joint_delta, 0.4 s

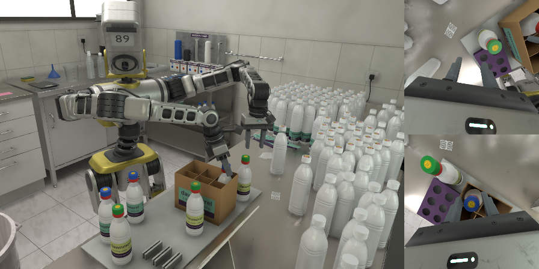R joints 104 -5 -106 73 -77 57 16, 472 157 179, 19 33 -93, 87 -50 0, 45. L joints 124 58 -122 99 -73 85 5, 444 319 218, 0 0 -100, -50 -87 0, 44. Torso joints 454. Base. Camera 1136 -494 687, -72 58 -38, 62 79 3

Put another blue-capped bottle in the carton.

R506501506499505507498499
